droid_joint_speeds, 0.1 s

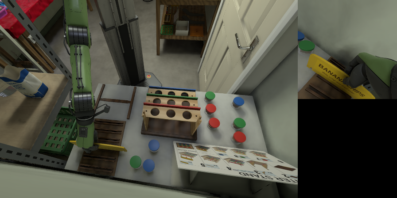R joints 36 24 42 -47 28, 621 -460 100, -3 -5 -100, 79 -61 1, 1, tips 15 39 124, 23 55 125, 6 55 125, -10 38 59. Torso joints 861. Base. Camera 901 -305 741, -47 22 -85, 51 86 -6

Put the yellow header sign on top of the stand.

[0.00, 0.03, 0.25, -0.31, 0.02, 0.99, 0.000, 0.000, 0.000, 0.000, 0.000, 0.000, 0.000, 0.000, 0.000, 0.000, 0.000, 0.000, 0.000, 0.000, 0.000, 0.00]
